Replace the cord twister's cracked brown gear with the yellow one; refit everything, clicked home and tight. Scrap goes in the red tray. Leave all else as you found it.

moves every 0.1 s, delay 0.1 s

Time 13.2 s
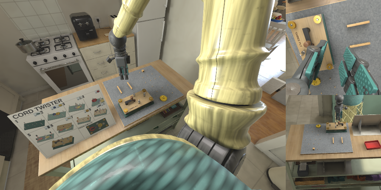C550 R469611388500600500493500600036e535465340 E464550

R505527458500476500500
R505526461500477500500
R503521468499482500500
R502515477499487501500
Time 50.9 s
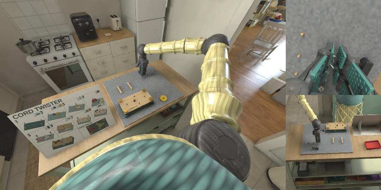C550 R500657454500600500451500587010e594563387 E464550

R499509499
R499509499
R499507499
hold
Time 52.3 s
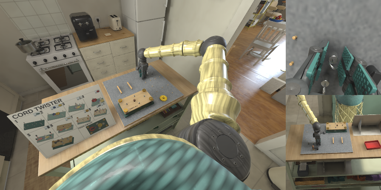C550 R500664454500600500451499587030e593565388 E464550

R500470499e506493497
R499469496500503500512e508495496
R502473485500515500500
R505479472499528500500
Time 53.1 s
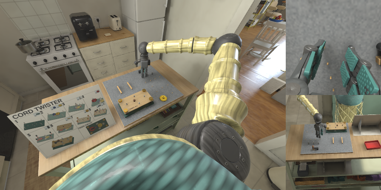C550 R503646439499600501502499600042e606560381 E464550

R507497459499543499500e520505488
R507497458499542499500
R507497458499542500500
R508497458499543500500
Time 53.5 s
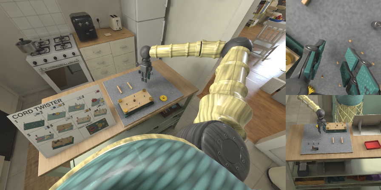C550 R506644421499600501562500579042e615562375 E464550

R508498458499542500500
R507498458499542500500
R507498459499543500500
R507497459499543500500
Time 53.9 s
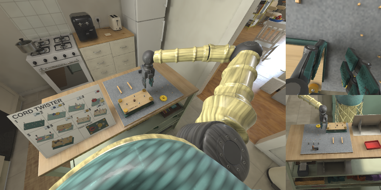C550 R509643402499600501597501526042e624564369 E464550

R508498458499543500500
R508498457499543500500
R507497461499539499500
R505498469499532499500
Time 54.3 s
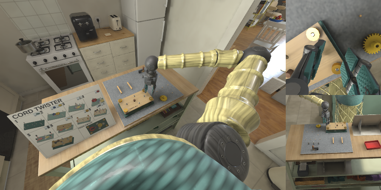C550 R513642384498600501592502461042e631567362 E464550

R503499479499521500500
R501500491499509500500
R500500498
hold
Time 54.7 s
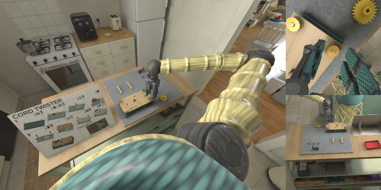C550 R514642375499600501574501433042e633569360 E464550

R499499499500500500500
hold
hold
R500510500
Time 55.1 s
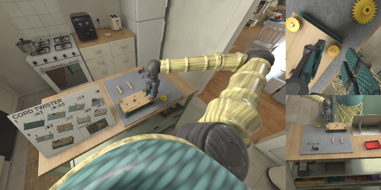C550 R514642375499600500574501433042e633569360 E464550

R500520500
R500520500e498505503
R500515499
R500509499
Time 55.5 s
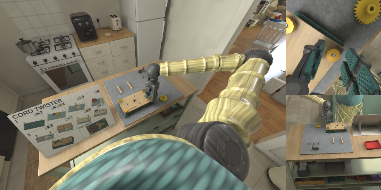C550 R514648375499600500574501433042e633570361 E464550

hold
hold
R500499500500500500460
R500499500500500500460
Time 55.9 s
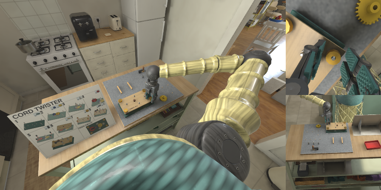C550 R514651375499600500574501433042e632571361 E464550

R499500499500500500460
R499500499500500500474
hold
hold
R499500499500479500500
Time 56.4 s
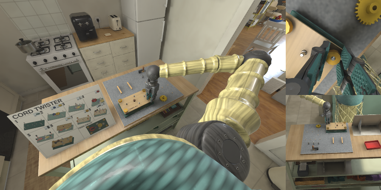C550 R514651375499600500574501433025e632571361 E464550

R499500499500457500500
R499500499500449500500
R499500499500449500500
R499500499500449500500
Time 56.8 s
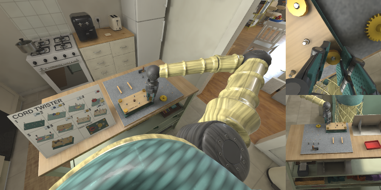C550 R514650375499600500597501477025e632570361 E464550

R500500499500449500500
R500500499500449500500
R500500499500449500500
R500500499500450500500e501503500
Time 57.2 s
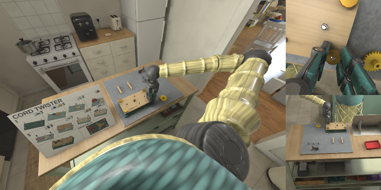C550 R514650375499600500585500553025e632570361 E464550

R500500499500449500500
R500500499499449500500
R500500500500450500500
R500500500500449500500
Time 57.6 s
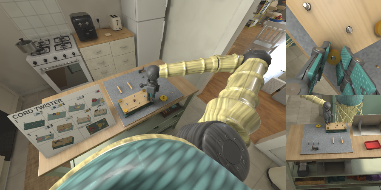C550 R514650375499600500524500597023e632570361 E464550

R500500500500449500500
R500500500500449500500
R500500500500449500500
R500500500500449500500
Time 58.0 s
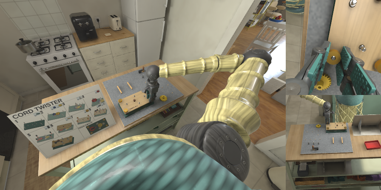C550 R514650375499600500449500586023e632569362 E464550

R500500500500449500500
R500500500500449500500
R500500500500449500500e501504500
R500500500500450500500
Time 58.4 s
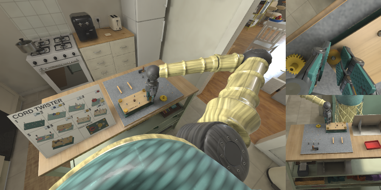C550 R514650375500600501403499526023e632569362 E464550

R500500500500450500500
R500500500500449500500
R500500500500449500500
R500500500500451500500
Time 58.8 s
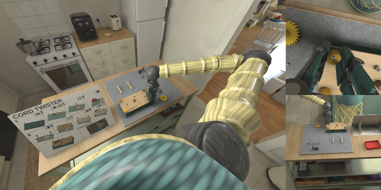C550 R514650375499600501413500451023e632570361 E464550

R500500500500467500500
R500500500500487500513
R500500500500497500500
hold
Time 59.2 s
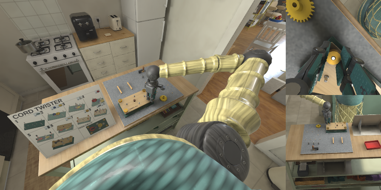C550 R514650375499600501446500416025e632570361 E464550

hold
R499499499500502500500
R499499499500517500500
R500500500500537500500
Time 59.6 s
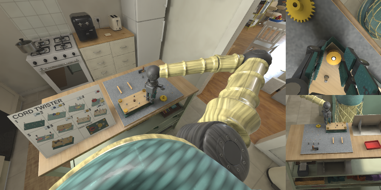C550 R514650375499600501446500416036e632570361 E464550

R500500500500547500500
R499500499500549500500
R499500499500550500500
R500500499500550500500
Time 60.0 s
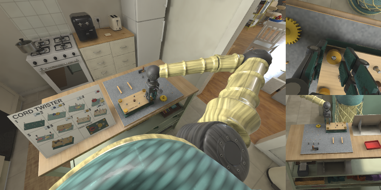C550 R514651375499600501406499465036e632569361 E464550

R500499500500549500500e500503500
R500499500500549500500
R500500499500549500500
R499500499500550500500
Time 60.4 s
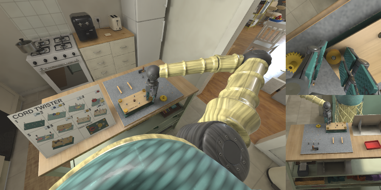C550 R514650375499600501408499539036e632570361 E464550

R499500499500550500500
R499499500500549500500
R500499500500549500500
R500500500500549499500
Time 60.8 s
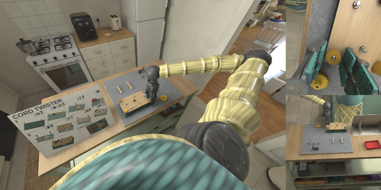C550 R514650375499600500461499592036e632570361 E464550

R499500499500550499500
R499499499500550500500
R500499499500549500500e502504499
R500500500500549500500
